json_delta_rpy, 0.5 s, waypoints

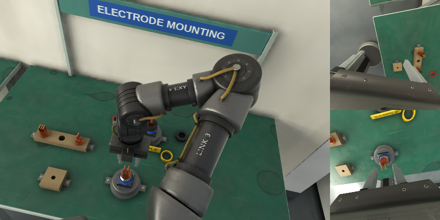R 382 -283 174, 1 0 -100, -35 -94 0, 40. L 463 209 261, 0 0 -100, 71 -71 0, 110. Camera -1 -209 903, 60 -25 -76, -23 -96 14

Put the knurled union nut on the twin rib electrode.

{"right": {"position": {"x": 53.9, "y": -82.0, "z": -10.6}, "rotation": {"roll": 0.0, "pitch": 0.2, "yaw": 19.3}, "grip": 0.64}, "left": {"position": {"x": 0.5, "y": -0.8, "z": -0.1}, "rotation": {"roll": 0.1, "pitch": 0.0, "yaw": 0.0}}}
